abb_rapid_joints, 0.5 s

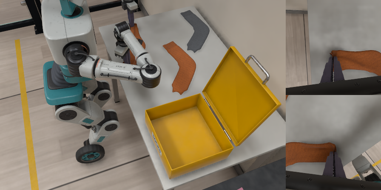R joints 87 30 -86 133 -95 91 -33, 295 -64 34, 6 6 -100, -69 -72 -9, 3. L joints 116 61 -120 120 -82 73 -112, 400 256 34, 4 -8 -100, 22 -97 8, 4. Torso joints 263. Base. Camera 110 -1053 1107, 16 57 -81, 96 -27 0
T_ROB_R: MoveAbsJ [86.6,29.5,-85.7,133.1,-94.8,91.2,-32.7], vmax, fine, tool0;
T_ROB_R: g_MoveTo 2.8;
T_ROB_L: MoveAbsJ [116.2,61.1,-120.0,119.8,-81.8,73.3,-112.5], vmax, fine, tool0;
T_ROB_L: g_MoveTo 4.2;
Set_torso [262.5];
Set_base [0.0,0.0,0.0];

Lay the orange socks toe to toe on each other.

T_ROB_R: MoveAbsJ [96.4,35.3,-74.0,123.0,-77.9,99.6,-48.5], vmax, fine, tool0;
T_ROB_R: g_MoveTo 3.3;
T_ROB_L: MoveAbsJ [125.8,49.8,-112.5,113.6,-74.1,79.7,-105.7], vmax, fine, tool0;
T_ROB_L: g_MoveTo 3.9;
